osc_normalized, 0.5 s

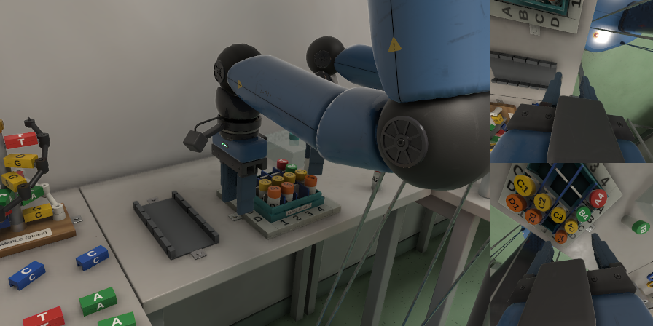R 336 -30 106, 0 0 -100, 80 -61 0, 75. L 268 210 113, 0 0 -100, -100 0 0, 38. Base. Camera -217 525 452, 75 -51 -42, -55 -84 3

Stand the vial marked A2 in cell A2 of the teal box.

[-0.145, -0.740, -0.013, 0.002, 0.003, 0.200, -0.61, 0.000, 0.000, 0.000, 0.000, 0.000, 0.000, 0.20, 0.000, 0.000, 0.000]
